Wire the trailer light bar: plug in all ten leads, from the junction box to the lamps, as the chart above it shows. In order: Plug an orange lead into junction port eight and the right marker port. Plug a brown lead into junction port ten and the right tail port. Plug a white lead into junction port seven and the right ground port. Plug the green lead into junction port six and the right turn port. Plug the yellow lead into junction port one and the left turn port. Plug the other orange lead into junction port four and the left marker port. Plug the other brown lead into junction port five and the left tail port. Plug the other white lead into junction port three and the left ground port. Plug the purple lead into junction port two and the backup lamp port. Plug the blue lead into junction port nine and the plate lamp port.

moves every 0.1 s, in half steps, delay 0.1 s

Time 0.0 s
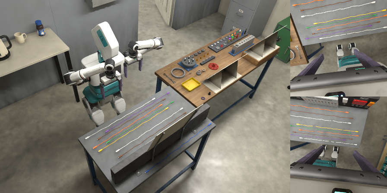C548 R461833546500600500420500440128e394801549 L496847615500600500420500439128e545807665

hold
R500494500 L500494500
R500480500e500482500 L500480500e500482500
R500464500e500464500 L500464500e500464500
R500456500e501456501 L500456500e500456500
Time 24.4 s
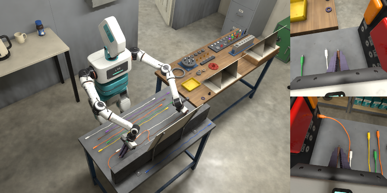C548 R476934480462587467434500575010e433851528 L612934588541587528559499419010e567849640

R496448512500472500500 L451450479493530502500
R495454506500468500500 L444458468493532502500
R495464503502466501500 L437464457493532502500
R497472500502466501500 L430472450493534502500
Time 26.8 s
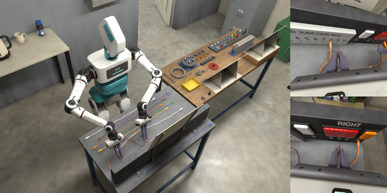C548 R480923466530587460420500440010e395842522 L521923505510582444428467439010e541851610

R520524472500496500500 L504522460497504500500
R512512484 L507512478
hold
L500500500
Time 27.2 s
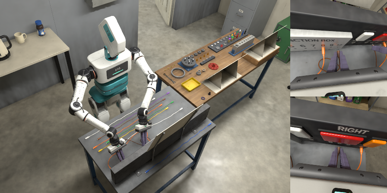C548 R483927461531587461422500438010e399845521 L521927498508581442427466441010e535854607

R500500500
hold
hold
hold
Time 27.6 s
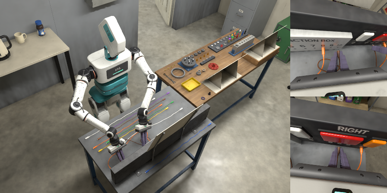C548 R483927461531587461422500438010e399845522 L521927498508581442427466441010e535854607

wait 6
R501500498 L504500495
R505500497 L506500492
R509500492 L507500491
R509500489 L509500489
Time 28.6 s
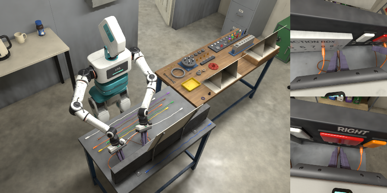C548 R484927461531587461422500438010e401845521 L522927497508581442427466441010e534855607

R510500487 L509500489
R510500487 L512500489
R511500486 L514500486
R512500484 L515502481
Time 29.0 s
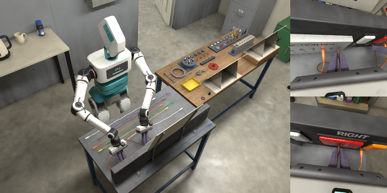C548 R485927459531587461422500438010e404846522 L523927496507582443427466441010e531855606

R514500483 L516502480
R514500483 L514502483
R511500486
hold
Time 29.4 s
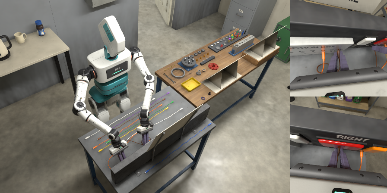C548 R486927458530587462422500438010e406846522 L524927495507582444427466441010e529856605

hold
R505500494 L506500492
R499500502 L500500500
R498500503 L498500503
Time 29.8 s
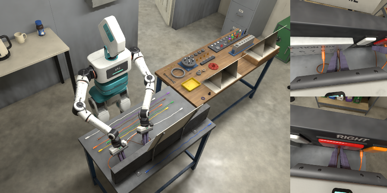C548 R486927458531587461422500438010e404846521 L524927495508582443427466441010e531855606

R498500503498500499515 L498500503498500499515
R500500500500500500509 L500500500500500500509
R501500498 L501500498
hold
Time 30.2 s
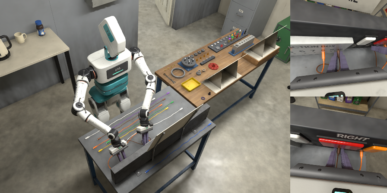C548 R486927458531586461422500438025e404846521 L524927495508581442427465441023e531855606

hold
hold
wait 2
R493484509500502500500e484482500 L505484519501498498500
R487466520500506500500 L513466541501494498500
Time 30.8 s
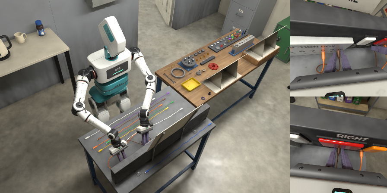C548 R486927458531587461422500438019e403844521 L524927495508581442427466441019e534854607

R483460528500512500500 L530460562503488500500
R480468532500518500500 L543466578504482501500
R481476531500524500500 L554476586507476501500
R484482530500528500500 L562482590508472499500
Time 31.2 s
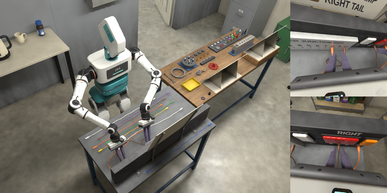C548 R482919464527586457415500447019e397839522 L531919510515582445433467433019e549846616

R484488530502528501500 L567488589508470499500
R485492529502528501500 L570492589510470500500
R486496527500530500500 L572494590510470500500
R488498528500532500500 L572498590510468500500
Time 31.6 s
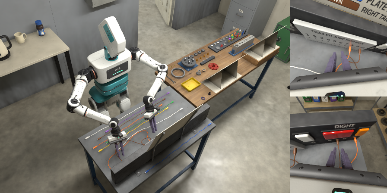C548 R478916471517586452406500467019e397837522 L546916529526585455450472418019e560841628

R488500528500532500500 L573500588508466499500
R489500527502532501500 L573502588508466499500
R487502526502532501500 L574504590511466499500e525482546
R488504528500532500500 L574504590511466499500e522482543
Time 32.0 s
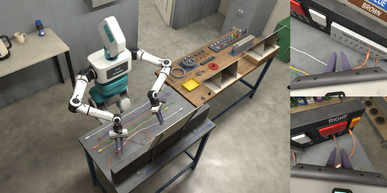C548 R475916477505586450400500491019e401837521 L561916549536587468472477407019e567838639

R488506528500534500500 L572502586508466499500e521492545
R489508527500534500500 L571506587510466500500
R490508525502534501500 L571506587511464499500
R490508525502536501500 L569506583510464497500
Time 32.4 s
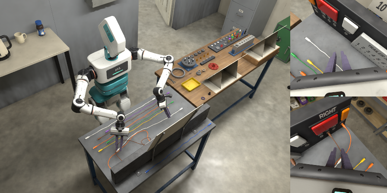C548 R473917483492586450401500517019e407838521 L578917568543589484497484401019e571837649

R490508525500536500500 L569508580508464499500
R491510524500534500500 L566510578510464500500
R493514522500534500500 L562512573511464499500
R492516519500536500500 L559514564510464497500
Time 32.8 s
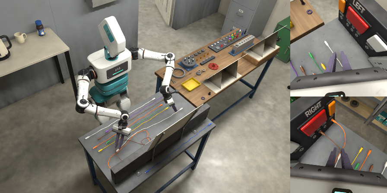C548 R471919489479586455410500543019e414840522 L592919586545589503524491403019e573838656

R495518516500536500500 L554518558510464497500
R497520513500534500500 L547520550510466497500
R499522507500530500500 L537522534507470498500
R500522503500526500500 L527522521506474499500
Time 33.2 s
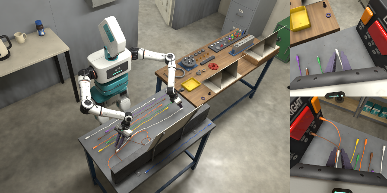C548 R470923492467586462425500566019e421844523 L604923598543588521549497413019e573841655

R503518500501520498500 L517520511506478499500
R504516498501516498500 L510516503506484499500
R501510498 L504510501503492500500
hold
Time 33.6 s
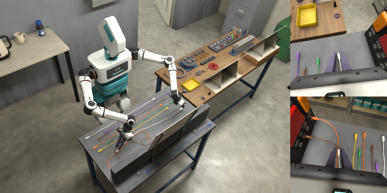C548 R470927492462587468435500576019e425846524 L607927600539587531561500421019e572844650

hold
hold
R500502500500494500500 L498502499
R502506501499488502497 L498506499500498500500
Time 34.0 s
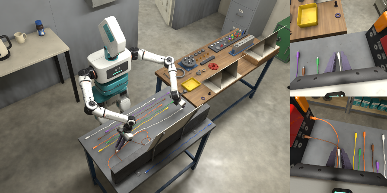C548 R470928492463587467435500576019e424846524 L607927600539587531561500421019e572844650

R500510503499484502500 L496512499
R499518504500482500500 L494518498498498499500
R499526504500484500500 L494526498
R500530503500486500500 L496532499500498500500
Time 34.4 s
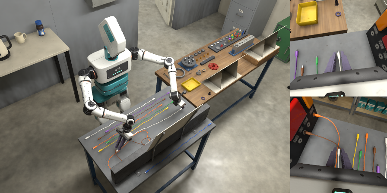C548 R470931493466586462426500567016e422847524 L606930600539587531563499422019e571846649

R500530503 L498530499
R500524500500498500500 L500524500
R502512501 L500512500
R500506500
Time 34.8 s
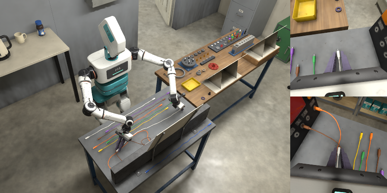C548 R470936493468586461423500563016e422849524 L606936600539587532563500423019e570849647

hold
R500506500503500500484 L501500498500500500481
hold
hold
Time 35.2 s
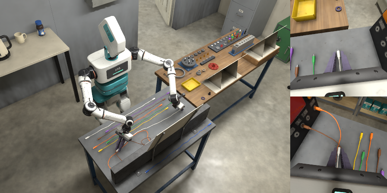C548 R470936493468586461423500563016e422849524 L606936600539587531563499423019e570849647

R500506500500500500500
hold
hold
hold
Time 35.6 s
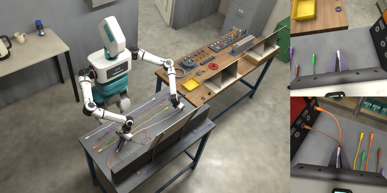C548 R470936493468586460422500563010e422849524 L606936600539587531563499423010e570849647

hold
R502484504502492501500 L494478495500510500500
R505462504502484501500 L484456488497520500500
R507446501501476498500 L475446477497526500500
R511446499501472498500 L465448467497532500500
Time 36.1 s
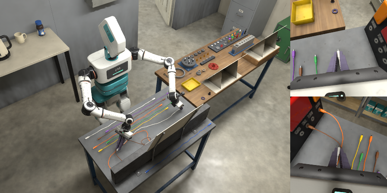C548 R471929493473587458416500554010e419845523 L603928597543587524553498415010e572844651

R512454494500470500500 L455456457497534500500
R510462490499470502500e478470495 L451464449497536500500e497472495
R509470489500468500500e477474497 L448472443496536502500
R509476489500468500500 L444478442496536502500
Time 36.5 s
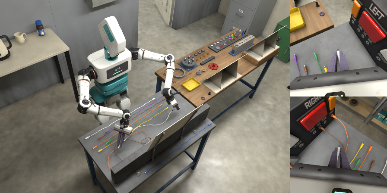C548 R474920491484586452405500532010e413839522 L592920586547587510527496404010e572838650

R510482487500470500500 L442482441496536502500
R511486486500470500500 L440486437496538502500
R510488485500468500500 L439490436494538501500
R508492486500468500500 L437494435494536501500
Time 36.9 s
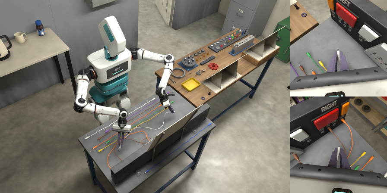C548 R476916489496586450400500508010e407836522 L579917572547588493499493400010e570837646

R508494486500470500500 L437496435497536500500
R508496486500470500500 L435498433497538500500
R510498485500468500500 L435500431494538501500
R511500483500468500500 L435500431494536501500
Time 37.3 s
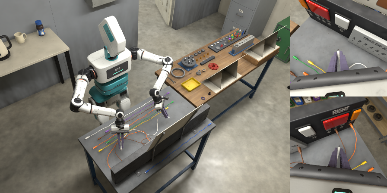C548 R478916485508586450401500484010e401836521 L565916557543587478471490405010e566837638

R512502482500470500500 L435502431494536501500
R512504482500470500500 L435504428496538502500
R515506478500468500500 L437506425496538502500
R517508475501468498500 L439508419494536501500
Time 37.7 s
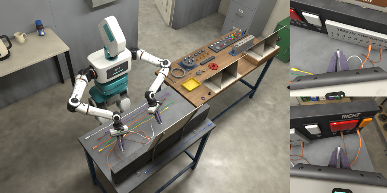C548 R481916481519587454408499461010e397837522 L550917541534587464445487417010e561839630

R522514469501470498500 L443516414494536501500
R526520464500470500500 L448522411494534501500
R528526461500476500500 L465524416494528501500
R530530460498482499500 L480528425496520502500
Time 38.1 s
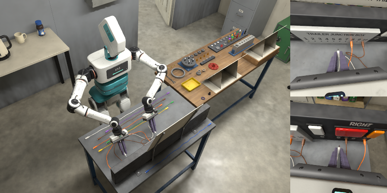C548 R487921473529587460418500442010e399839521 L539921522523586454427485434010e553844619

R527530466498490499500 L498530442497512500500
R522524472498496499500 L510526459497506500500
R514514483 L511516480
L505504494498500499500
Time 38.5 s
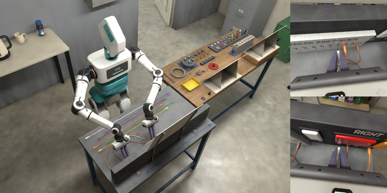C548 R491926467531587461422500438010e405843521 L540927512520585452423483439010e547849615

hold
hold
L502500501
hold
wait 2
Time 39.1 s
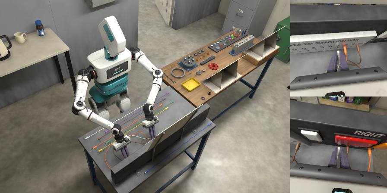C548 R491926467531586460421500438010e405843521 L540927512520585452423483439010e547849615

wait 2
L501500498
R503500500502498501500 L505500497
R507500495 L506500492
R509500492500500500500 L509500489
R509500489 L507500488
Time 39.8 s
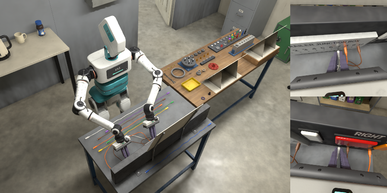C548 R492926466531587461422500437010e407844521 L541927511520585452423483439010e546849614

R508500486 L512500489
R510500485 L514500486
R511500483 L515500484
R512500482 L516500482
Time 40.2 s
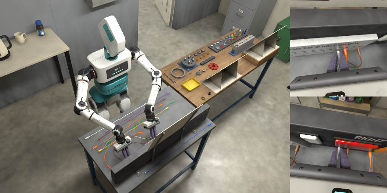C548 R493926465530587462422500438010e409844522 L542927510519586452423483439010e544850613

R512500482 L515500484
L513500487
R510500487
hold
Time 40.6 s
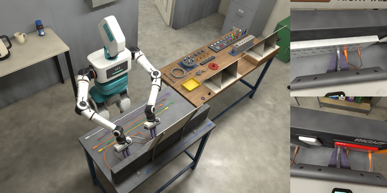C548 R494926464530588462422500438010e410845522 L542927509519586453423484439010e543850612

hold
R504498495 L507500495
R499498502 L500498503
R498498503 L499498504
R498498503498500499514 L499498504500500500514
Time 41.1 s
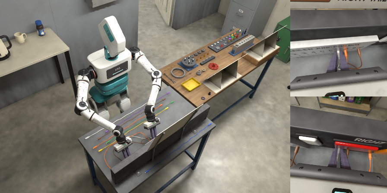C548 R494926464531587461422500438010e408844521 L542927509520585451423483439010e545850613

R499498502500500500508 L500498503500500500509
R500498500 L502500501
hold
hold
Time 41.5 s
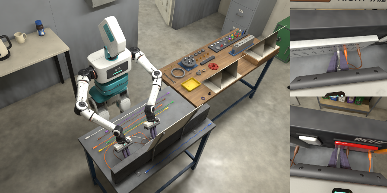C548 R494926464531587461422500438018e408844521 L542927509520585451423483439014e545850613

R498502499 L500498500
hold
hold
R500500500
